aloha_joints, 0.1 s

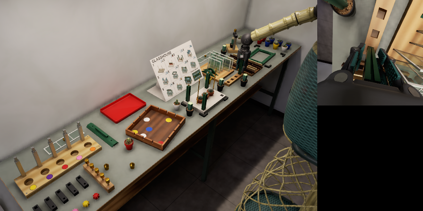R joints 108 62 41 95 -83 -57 -62, 709 -515 75, 0 0 -100, 100 -1 0, 38. Torso joints 806. Base. Camera -73 1218 1134, 54 -57 -62, -73 -69 0
[1.892, 1.083, 0.723, 1.661, -1.454, -0.998, -1.078, 0.34, 0.806, 0.000, 0.000, 0.000]

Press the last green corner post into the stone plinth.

[1.892, 1.083, 0.723, 1.661, -1.452, -0.998, -1.079, 0.00, 0.806, 0.000, 0.000, 0.000]
